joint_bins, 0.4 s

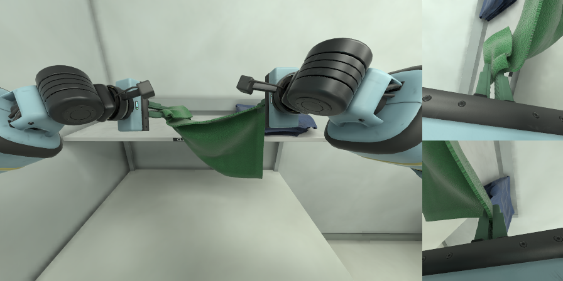R joints 113 33 -60 113 43 -94 -28, 550 -136 1371, 94 5 -34, 34 2 94, 3. L joints 114 46 -67 110 58 -60 -34, 578 138 1354, 86 -42 -30, -34 -2 -94, 8. Torso joints 488. Base. Head 0 23. Camera 145 0 1448, 92 0 -39, 0 -100 0

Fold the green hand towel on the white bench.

141 123 125 109 141 134 88 0 109 128 132 147 93 125 182 13 128 128 128 128 128 128
